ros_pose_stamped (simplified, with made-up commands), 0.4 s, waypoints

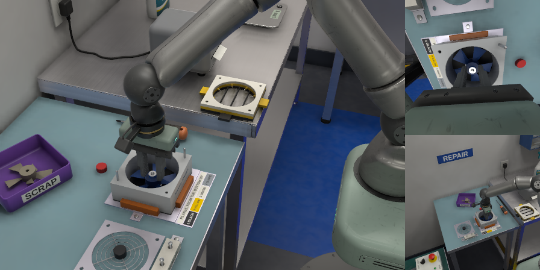R 530 219 846, 0 0 -100, 100 -2 0, 26. Base. Camera 191 894 1586, 24 -72 -65, -95 -32 0
pose: {position: {x: 0.5300, y: 0.2193, z: 0.8462}, orientation: {x: -0.715, y: -0.699, z: 0.001, w: 0.001}}
gripper: {position: 0.0262}
base: {forward: 0.0000, left: 0.0000, turn_left: 0.000}

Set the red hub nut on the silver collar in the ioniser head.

pose: {position: {x: 0.5309, y: 0.2197, z: 0.8677}, orientation: {x: -0.714, y: -0.700, z: 0.001, w: 0.001}}
gripper: {position: 0.0283}
